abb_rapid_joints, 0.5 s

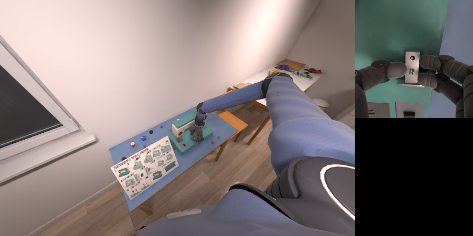R joints 82 51 -123 94 -49 -6 -63, 687 -413 821, 0 4 -100, -97 -26 -1, 17, tips 0 -22 160, 15 17 160, -15 17 160. Torso joints 927. Base. Head -20 45. Camera 134 -37 1744, 66 -24 -71, -34 -94 0
MoveAbsJ [81.6,50.6,-123.4,93.7,-48.6,-6.2,-63.4], vmax, fine, tool0;
g_MoveTo 16.6;
Set_thumb [0.0,-22.2,159.6];
Set_index [15.2,16.8,160.3];
Set_middle [-15.2,16.8,160.0];
Set_torso [926.6];
Set_base [0.0,0.0,0.0];
Set_head [-20.0,44.9];

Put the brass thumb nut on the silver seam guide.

MoveAbsJ [84.4,53.4,-124.0,98.4,-50.3,-7.2,-62.2], vmax, fine, tool0;
g_MoveTo 34.1;
Set_thumb [0.0,-28.9,159.1];
Set_index [15.2,27.4,160.2];
Set_middle [-15.2,27.5,160.0];
Set_base [-0.1,0.0,0.0];
